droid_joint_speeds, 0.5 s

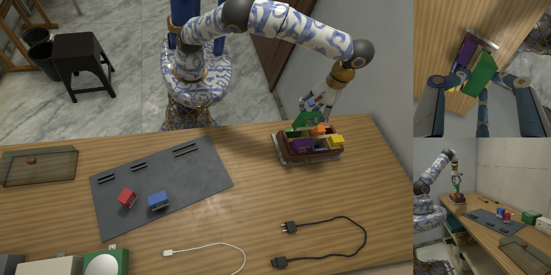R joints -21 42 49 71 -33 79 -113, 432 399 997, 3 -1 -100, -100 0 -3, 36, tips 0 -31 147, 20 14 145, -19 14 145. Torso joints 483. Base. Camera 837 -75 1610, -49 12 -87, 13 99 6

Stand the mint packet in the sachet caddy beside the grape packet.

[-0.01, 0.03, -0.01, 0.00, -0.01, -0.02, 0.00, 0.85, 0.000, 0.000, 0.000, 0.000, 0.000, 0.000, 0.000, 0.000, 0.000, 0.000, 0.000, 0.000, 0.000]
